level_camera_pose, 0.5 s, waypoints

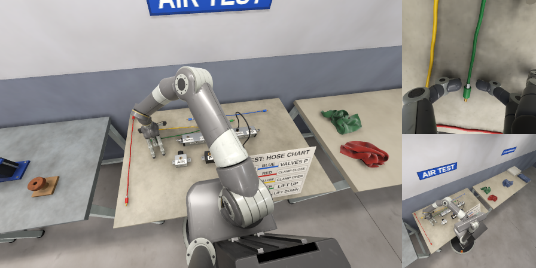R -304 844 499, 0 100 0, 33 0 -94, 28, tips 0 -27 158, 30 125 157, 0 24 160, -30 124 157. Base. Camera 849, 0 84 54, 100 0 0
R424711375500600500533500406028t500500500i500500500m500500500r500500500 B500500500

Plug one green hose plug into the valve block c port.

R424712375500600500533500406019t500506501m500496500
